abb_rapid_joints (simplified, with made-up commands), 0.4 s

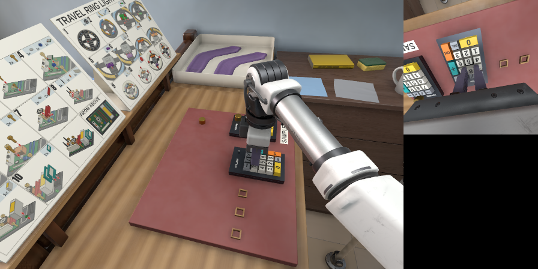R joints -70 97 75 126 76 98 121, 613 43 933, 0 0 -100, -2 100 0, 15. Torso joints 567. Camera 606 467 1387, 25 -70 -67, -96 -29 -6
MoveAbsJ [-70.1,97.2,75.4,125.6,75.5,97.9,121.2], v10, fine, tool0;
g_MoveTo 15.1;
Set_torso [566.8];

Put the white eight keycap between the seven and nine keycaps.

MoveAbsJ [-70.2,97.0,75.7,125.8,75.9,97.7,121.2], v10, fine, tool0;
g_MoveTo 27.1;
